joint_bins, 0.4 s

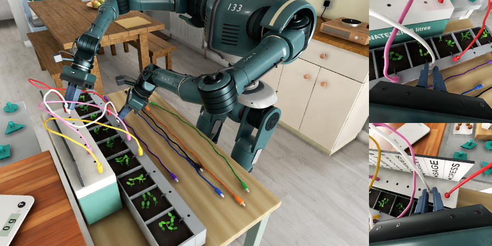R joints 92 37 -105 87 69 -42 36, 634 -139 194, 58 27 -77, 42 -91 0, 12. L joints 76 10 -102 97 36 -61 74, 483 -94 115, 55 -33 -77, -51 -86 0, 12. Torso joints 465. Base. Camera 727 670 673, -45 -65 -61, -82 57 0

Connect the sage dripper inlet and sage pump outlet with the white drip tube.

127 128 128 128 128 128 128 1 128 127 128 127 130 128 127 0 128 128 128 128
